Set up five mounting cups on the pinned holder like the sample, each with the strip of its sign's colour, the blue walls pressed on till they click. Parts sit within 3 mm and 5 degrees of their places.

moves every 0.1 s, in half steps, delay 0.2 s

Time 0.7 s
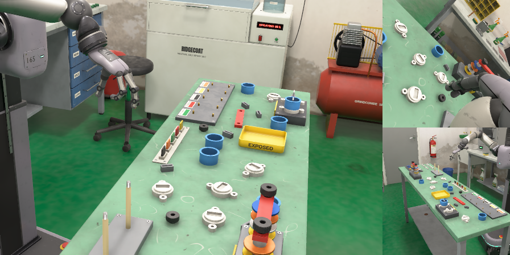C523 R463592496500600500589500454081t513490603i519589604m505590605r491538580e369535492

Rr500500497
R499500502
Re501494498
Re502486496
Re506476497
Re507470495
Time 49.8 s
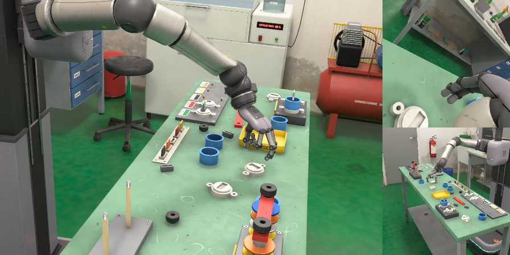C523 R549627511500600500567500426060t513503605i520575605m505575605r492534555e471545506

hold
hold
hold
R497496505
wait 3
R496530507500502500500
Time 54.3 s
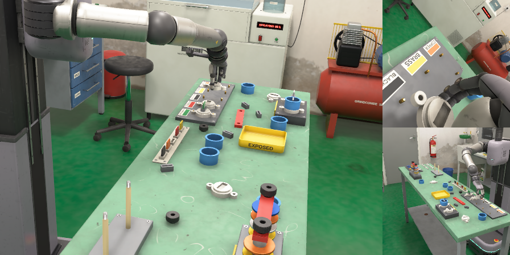C523 R529626634499600499529501596043t513510604i520566605m505566605r492536547e482563553

hold
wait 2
Rt500518498r499501499
hold
R501500498
hold
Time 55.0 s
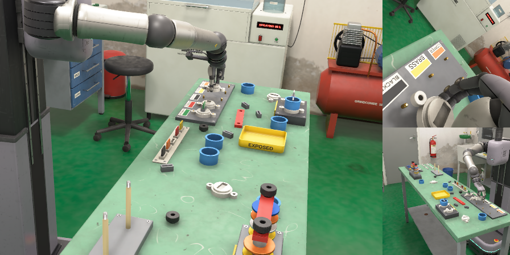C523 R528628636500600500525500597043t513510604i520566605m505566605r492536547e481566556

hold
R498498499
hold
R498498499
hold
R500502500
R499520502499502502500
R498538504497504501500
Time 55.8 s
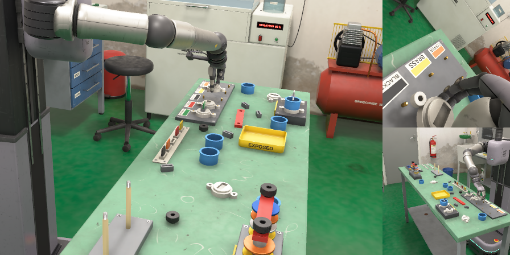C523 R529628636500600500525500597043t512510605i520566605m505566605r491537546e481566556

R497542505497506501500
R498536504
R497528501
R498524499
R498516499
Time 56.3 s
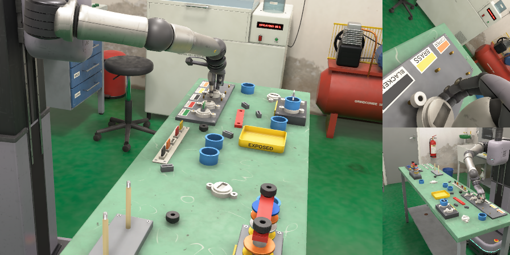C523 R529634636500600499528502596043t512510605i520566605m505566605r491537546e480569558

hold
hold
hold
Rt501509499i500496499m500495499
Rt501500500i500499500m500499500
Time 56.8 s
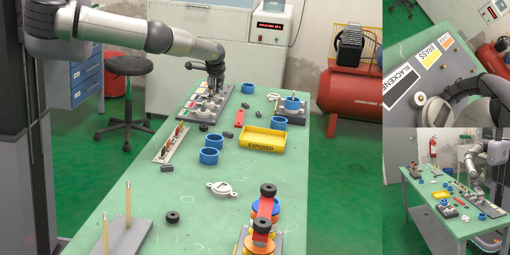C523 R528637636500600499528501596043t512510605i520566605m505566605r491537546e480571559

Rt500498500i500502500m500501500
Rt500497500i500503500m500503500
Rt500497500i500504500m500504500
Rt500495500i500507500m500507500r500499502
Rt500497500m500505500r501498505
Rm500504500r501498506
Ri500501500m500502500r501498506
Rm500501500r500499504
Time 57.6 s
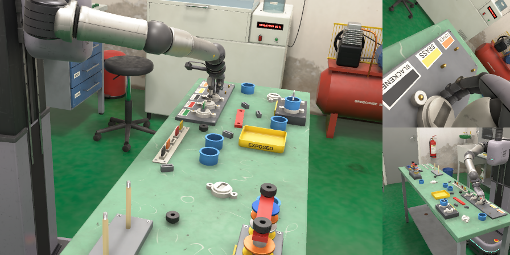C523 R529637636500600498528502596056t513504605i520573605m505573605r491535548e480571559

R499488502r500500503
R497466501t500501500
R502440483500506500500t500498500i500503500m500503500r500500501
R504418453500516500500e520434431
R510420411500530500500
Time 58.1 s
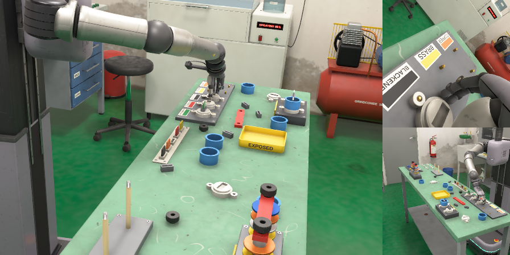C523 R529636636500600498528502596058t512504605i520574605m505574605r492534555e480570559

R513440370500544500500
R516464339500554500500
R517482324502560501500e483410376
R517492320502564501500e473420387
R518496318502564501500
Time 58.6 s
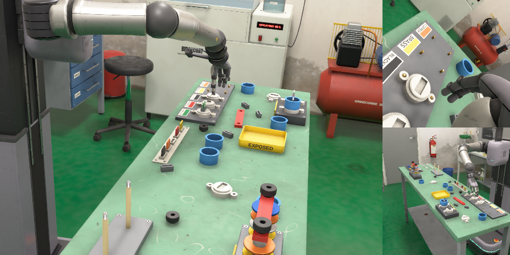C523 R531623619500600498547502588062t512502605i520577605m505577605r492534555e483554540

R519498319502566501500
R519498319502564501500e457454413
R519498320502564501500e456470412
R519498319500564500500e455486414
R519498319500566500500e453494417
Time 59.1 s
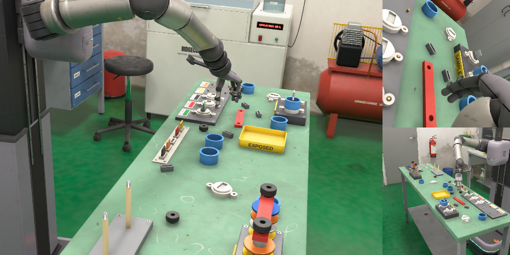C523 R536623583500600499580501560062t512502605i520577605m505577605r492534555e476539520

R521498320500566500500e452500423
R521498320500564500500e454504431
R521498320500564500500e457508439
R521498320498564499500e461508448
R521498320498564499500e467512456
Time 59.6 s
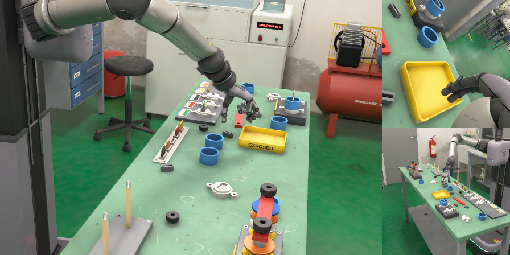C523 R540622547499600500598500520062t512502605i520577605m505577605r492534555e467538504

R519498319498564499500e474516464
R519498319498564499500e479518471
R519498319498564499500e488522480
R521498320498564499500e496530487
R519498323500564500500
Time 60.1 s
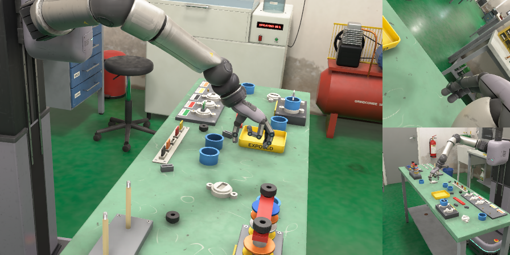C523 R545622511500600500597500477062t512502605i520577605m505577605r492534555e460540495

R520500330500562500500
R516502351498554499500
R512508385498542499500
R507510425498528499500
R502508461
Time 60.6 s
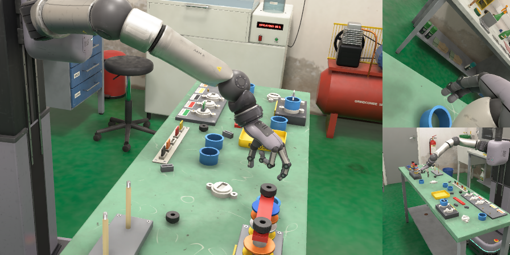C523 R549623476500600501579501439062t512502605i520577605m505577605r492534555e462547494

R501502485
hold
hold
hold
hold
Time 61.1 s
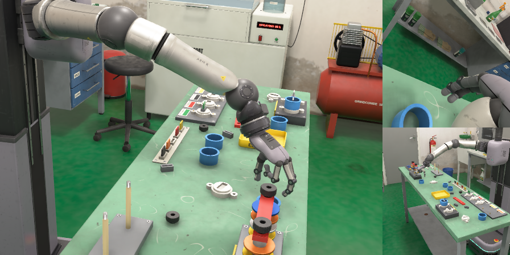C523 R550624466500600500571500430062t512502605i520577605m505577605r492534555e464552496

hold
hold
R498496504
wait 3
R498528504
R497558505
R497572505
R498564504t500503500i500496500m500496500
R496544503t500507500i500494500m500492500
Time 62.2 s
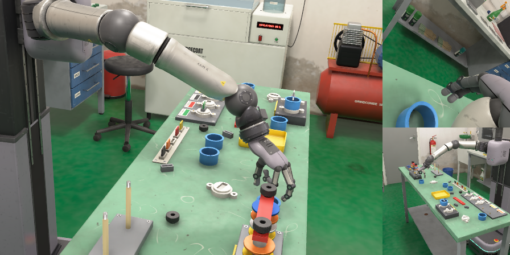C523 R550629467500600500571500430062t512502605i520577605m505577605r492534555e465554496

R496526503t500505500i500497500m500497500
R496512503t500502500i500497500m500498500
Rt500504500i500495500m500495500
R499500502m500495500
Ri500495500m500495500
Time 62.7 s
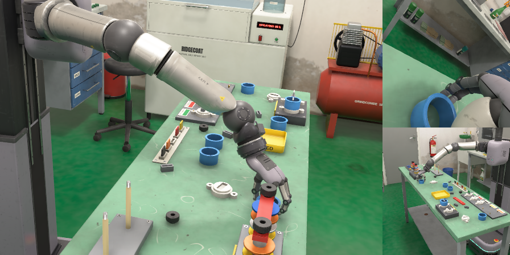C523 R550637467500600500571500430053t513507605i520572605m505572605r492534555e467559498

Rt500501500i500499500m500499500
Rt501508500i499497500m500497500r500500499
R499494502t501515498i499494499m500494498r500500497
R498478504t501518497i499492499m500492498
R496454507e488470485
R492424528500498500500t500517497i499490499m500490498r500500498e477438479
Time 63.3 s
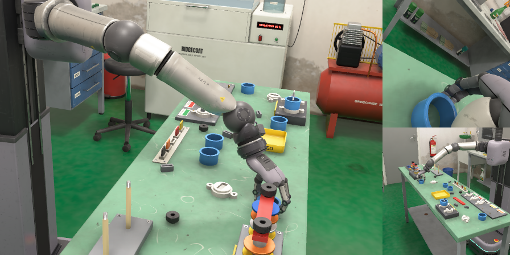C523 R550637467500600500571500430045t513510605i520568605m505568605r492534554e467560499

R485404555500494500500r500500498e468416475
R475412597500488500500r500500498e465406480
R467436634500484500500e470414489
R461464658500482500500r500500498e479430501
R460482669500482500500e494446512
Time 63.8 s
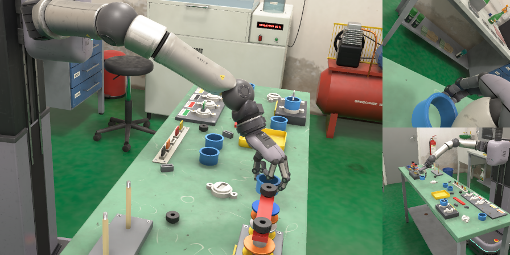C523 R549625474500600500573500432044t512511604i520567605m505567605r492534551e463548495

R458494672499480502500e502456522
R457496674500480500500t501518497r500501498e512464529
R457498674500480500500e519470537
R457498674500480500500e526474545
R457498674500480500500e531480552
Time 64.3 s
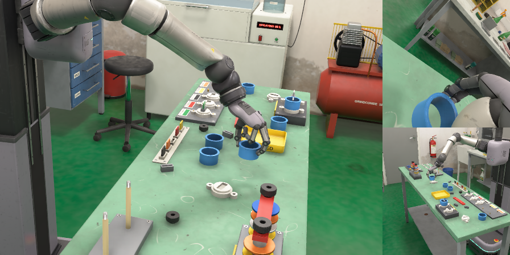C523 R541620505500600500581499441044t512511604i520567605m505567605r492534549e461536497

R457498674500480500500r500501499e537484560
R456500673502480501500
R456500673502480501500
R457500674499480502500
R457500674499480502500
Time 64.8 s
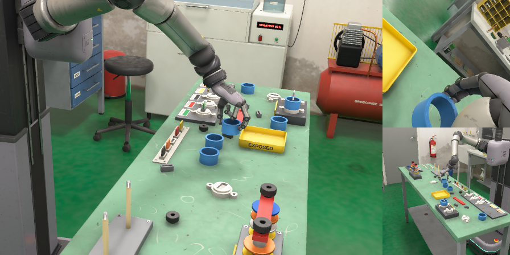C523 R533620539501600500588499453044t512511604i520567605m505567605r492535547e467532508

R457500674500480500500e539504599
R458500672500480500500e534510601
R459500666500480500500e529516601
R462500656502482501500
R467498629502486501500
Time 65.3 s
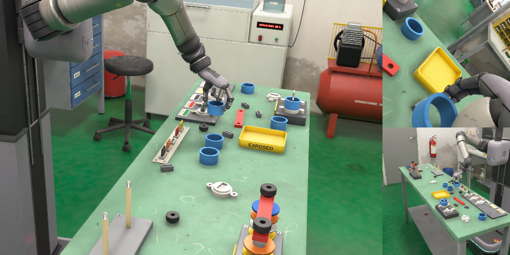C523 R525620573500600499594499465044t512511604i520567605m505567605r492536547e475532527

R474498599502488501500
R484498562
hold
hold
hold
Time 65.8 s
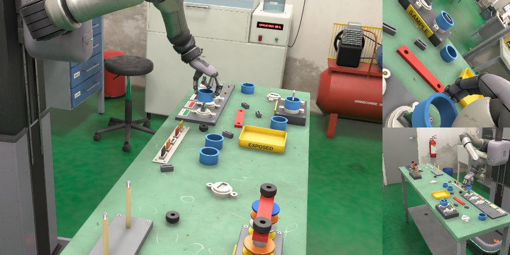C523 R519620597500600500597500474044t512511604i520567605m505567605r492536547e478534543

hold
hold
hold
R498500499
R499500497
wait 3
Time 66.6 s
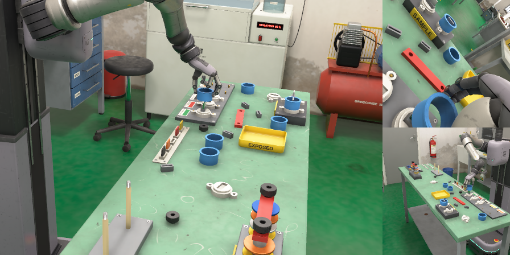C523 R519621598500600500597500475044t512511604i520567605m505567605r492536547e478534543

hold
R497516501501500498500
R496534503
R496548503
R499552502501500498500e512536508
R499546502
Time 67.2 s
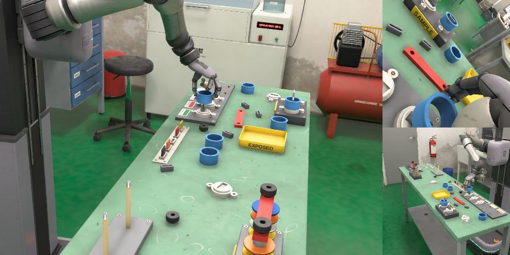C523 R519624598500600500597500475044t512511604i520567605m505567605r492536547e479535544

R500536500
R498522499
hold
hold
hold
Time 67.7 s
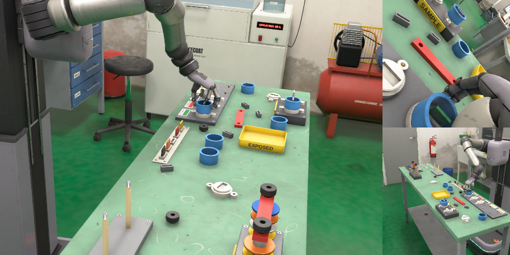C523 R519631598501600501597499475044t512511604i520567605m505567605r492536547e481541546

R500504500t502522496i499489499m500489498
R500508500t504535490i499482497m499483496r500500501
R500516500t504541485i498478495m499479493
R500524500501500503500t504542484m499479493
R500532500i498478494m500479493r500501500
R500538500502500505500
R498538499501500503500i498478495
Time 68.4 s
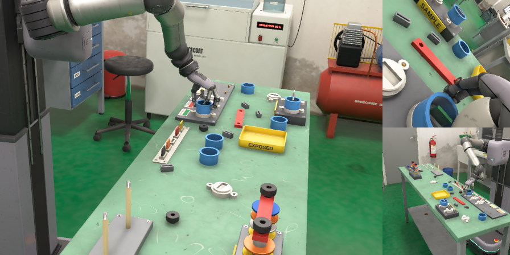C523 R519632598501600501597499475042t512512604i520566605m504566605r492536547e481541546

R498536499499500502500
hold
hold
hold
R497506501t504540487i497481496m500482496
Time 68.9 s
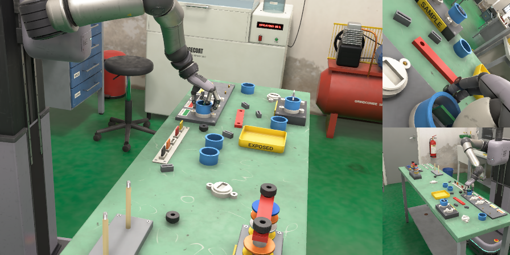C523 R519633598502600502597499474042t512510604i521565605m505565604r492537547e481543546

R497486501t503535490i497484497m500485497
R497484501t503531493i497486498m500486498
Rt502527494i498487498m500487497
Rt502525495i498488498m501488497
R497492501t502523496
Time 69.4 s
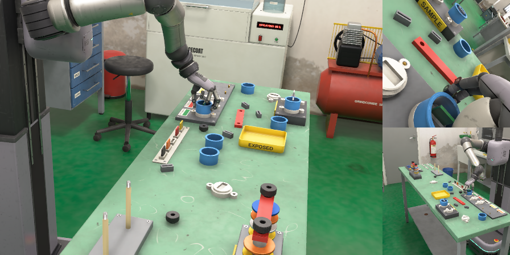C523 R519632598501600501597500475042t512511604i521566605m504566605r492537547e481541546

Rt501522496i498489498m501489497
Rt501521496
Ri499490499
Rt501521497m500490498
R497500501t501520497
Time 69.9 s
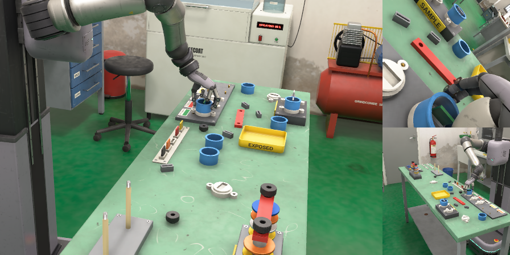C523 R519631598500600501597500475043t512510604i521566605m505566605r492537547e480540546

R497506501
R497508501t500510499i499495499m500495499
Rt500500499i499500500m500499500
Rt500499500i500502500m500501500
Rt500497500i500503500m500503500
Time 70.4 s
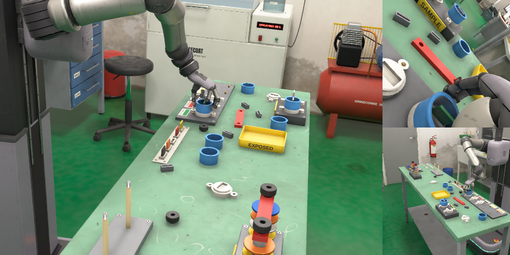C523 R519632598500600501597500475044t512510605i521566605m505567605r492537547e481541546

Rt500497500i500504500m500504500
R500500500t500493500i500507500m500508500r500499502
R500500500t500495500i499506500m500505500r500498505
Rt500498500r500498506
Ri499501500r500498505
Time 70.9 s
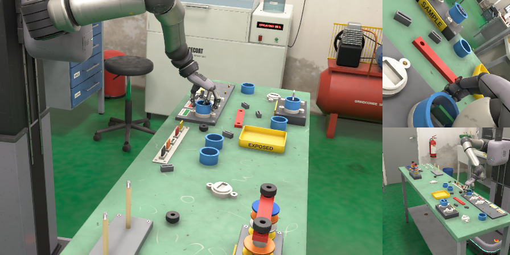C523 R519632598500600501597500475053t512506604i521571605m505571605r492536547e481541546

Rr500499504
R499488502
R499466502
R500454478498496499500t500499500i500501500m501501500e491468466
R503454438498488499500e485460429
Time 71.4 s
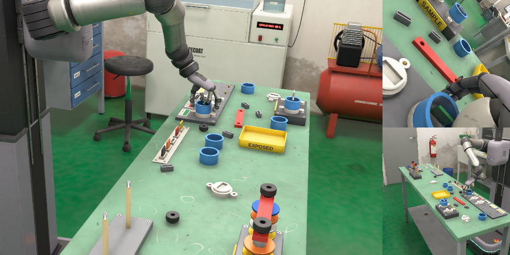C523 R519632598500600501597500475058t512504604i520575605m505574605r492534555e481541546

R504468392500480500500e477460391
R508482353500472500500e466462365
R508490333500470500500e453468352
R508496324500468500500
R506498323499466502500
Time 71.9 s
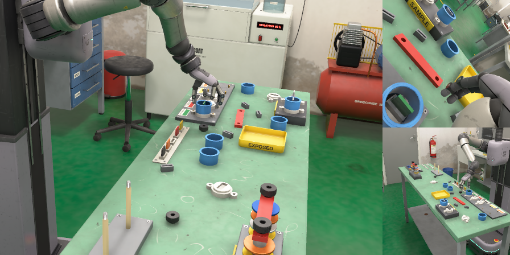C523 R520625585501600501599499483060t512503604i520576605m506575605r492534555e477534532

R507500321499466502500
R507498321499466502500
R507500321500466500500
R507498321498466499500e430476439
R509498322498466499500e451468473
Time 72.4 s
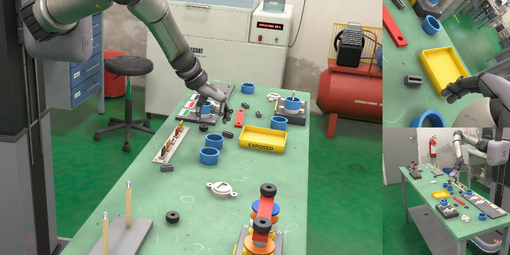C523 R522625549500600501600500506060t512503604i520576605m506575605r492534555e464530504

R509498322498466499500e477466501
R511496321498468499500e496480512
R510496323498468499500e509500509
R509498329500468500500e515526497
R504504353499472502500
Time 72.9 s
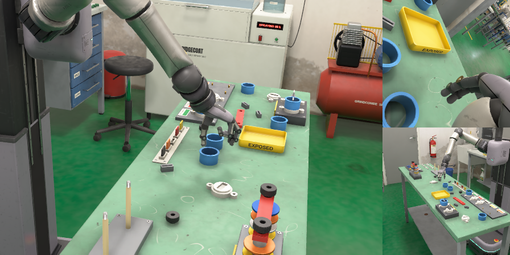C523 R525625514500600500596500529060t512503604i520576605m506575605r492534555e455525498

R502512386499478502500
R499514428499486502500
R500510462
R498504486498496499500
hold
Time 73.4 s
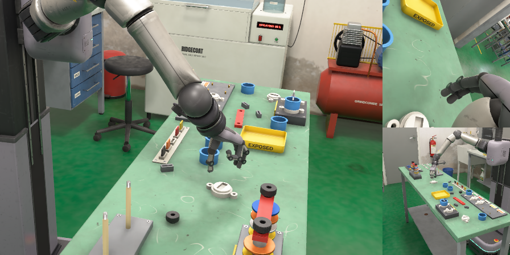C523 R526627486500600500589500545060t512503604i520576605m506575605r492534555e458532496

hold
R499498502
hold
R498514504
R496544507
R494564508
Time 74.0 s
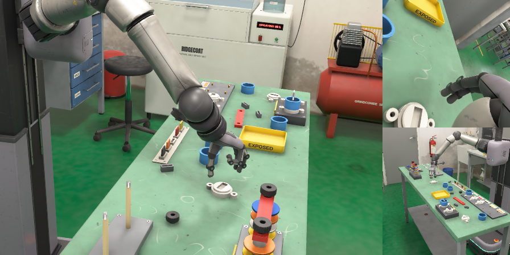C523 R526627484500600500589500547060t512503604i520576605m506575605r492534555e458533496

R495568506500498500500
R497554505t500506500i500496500m500495500
R498536504e501532489
R499518502i500496500m500495500
R497508501t500505500i500496500m500495500
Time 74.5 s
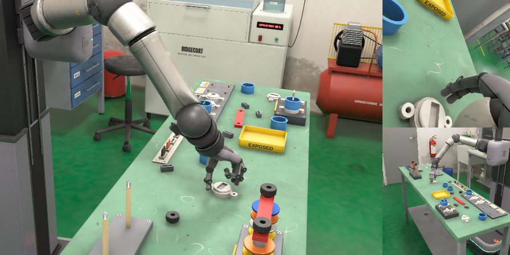C523 R526638485500600500588500547059t512503604i520575605m506575605r492534555e460540494

Rt500504500i500496500
Ri500496500
Rt500504500i500499500
Rt501511499i500497500m499495499r500500498
Rt501517498i499494499m499492498
Rt501517497i499493499r500500497
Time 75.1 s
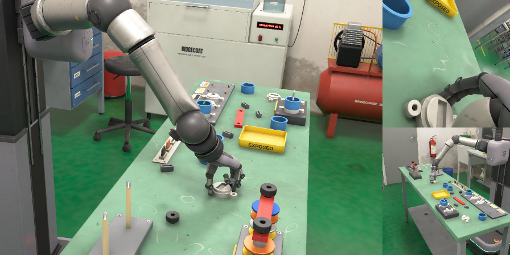C523 R526640485500600500588500547046t512510604i520569606m506569605r492534555e460543493

Rt501518497i499491499m500490498
R500498504r500500498
Rr500500498
Rt500516497r500500498
R498498504t500515498r500500498
Rt500514498i499493499m500491498r500500498
